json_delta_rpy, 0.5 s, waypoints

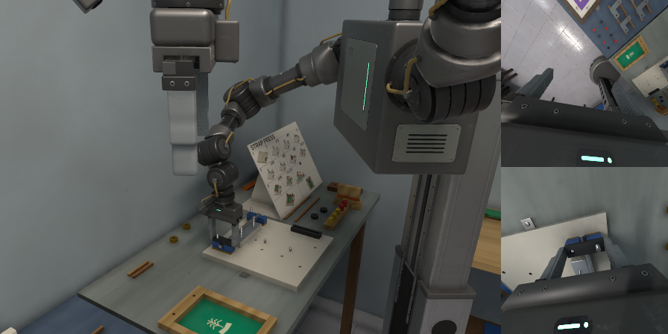R 430 -210 62, 0 0 -100, 86 -52 0, 69. L 428 477 587, 0 0 -100, 0 -100 0, 110. Base. Camera 381 856 703, -3 -93 -36, -100 2 2

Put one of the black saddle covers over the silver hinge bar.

{"right": {"position": {"x": 0.1, "y": 0.1, "z": -1.1}, "grip": 0.77}, "left": {"position": {"x": -0.1, "y": -0.1, "z": 0.1}}, "base": {"forward": 0.1, "left": 0.0, "turn_left": 0.0}}
